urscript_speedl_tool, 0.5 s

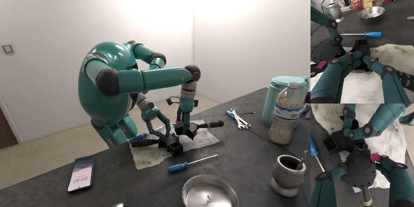R 85 426 648, -15 99 -2, -5 1 100, 49, tips 0 -33 145, 12 30 147, -12 35 147. L 4 438 623, 49 55 -67, -86 21 -46, 3, tips 0 10 146, 12 -10 146, -12 -9 147. Camera 493, -3 42 90, 100 8 0

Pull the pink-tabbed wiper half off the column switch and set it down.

speedl(in_tool([-0.018, 0.001, -0.005, 0.00, -0.01, 0.00]), a=5) # right
rq_move(186) # right
set_thumb([0.000, 0.000, 0.000]) # right
set_index([0.000, 0.000, 0.000]) # right
set_middle([0.000, 0.000, 0.000]) # right
speedl(in_tool([0.019, -0.004, -0.014, 0.00, 0.00, 0.00]), a=5) # left
rq_move(249) # left
set_thumb([0.000, 0.000, 0.000]) # left
set_index([0.000, 0.000, 0.000]) # left
set_middle([0.000, 0.000, 0.000]) # left
